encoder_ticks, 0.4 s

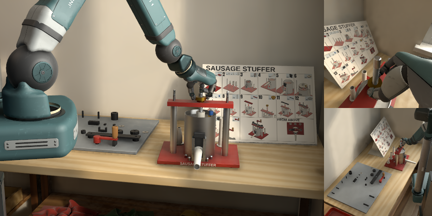R joints -28 26 121 -15 48, 552 300 1063, 8 55 -83, 99 -14 1, 17, tips 14 24 124, 15 68 125, 6 45 63. Torso joints 730. Base. Camera 149 -1077 1391, 19 95 -25, 98 -19 1
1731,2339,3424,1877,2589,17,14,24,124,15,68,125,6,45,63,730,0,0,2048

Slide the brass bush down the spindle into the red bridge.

1731,2353,3422,1865,2588,3,16,33,122,16,59,123,6,45,63,730,0,0,2048
